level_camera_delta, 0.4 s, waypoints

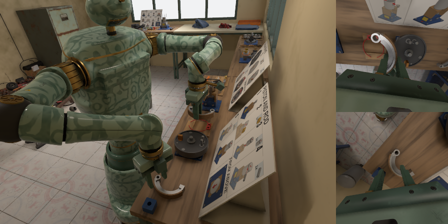R -77 517 404, 1 100 0, 79 -1 61, 44. L 86 448 658, 2 100 0, -49 1 -87, 21. Base. Camera 582, -4 54 84, 100 8 0

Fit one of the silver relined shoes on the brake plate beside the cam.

L452521410499494501480 B500500500
